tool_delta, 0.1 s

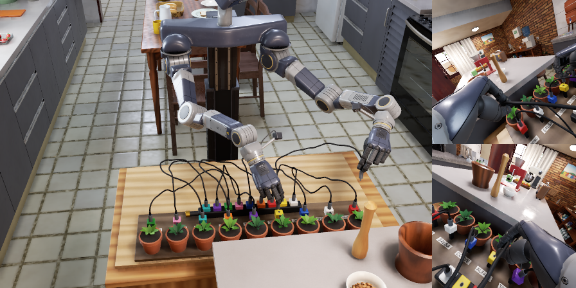R 190 969 1092, 32 94 -10, 25 -19 -95, 0, tips 16 39 125, 24 49 125, 7 55 127, -10 42 58, -22 41 53. L 466 882 1146, -37 87 -34, 20 43 88, 0, tips 14 -36 125, 23 -46 124, 6 -53 126, -10 -42 60, -21 -40 54. Base. Camera 1125, -1 56 83, 100 2 0

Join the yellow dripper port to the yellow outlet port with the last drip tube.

R504502503t500508497i500499500m499495497r500500500l500500500 L500500500t501492498i499500500m500503499r500500500l500500500 B500500500
